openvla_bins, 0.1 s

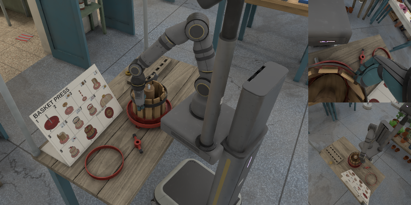R -53 13 1338, 12 34 93, -15 93 -33, 0, tips 13 33 103, 15 45 103, 3 46 104. Base. Camera 1108, 0 -71 -70

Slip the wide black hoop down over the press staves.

128 132 132 131 129 128 0 127 125 129 128 129 129 128 128 128 128 128 128
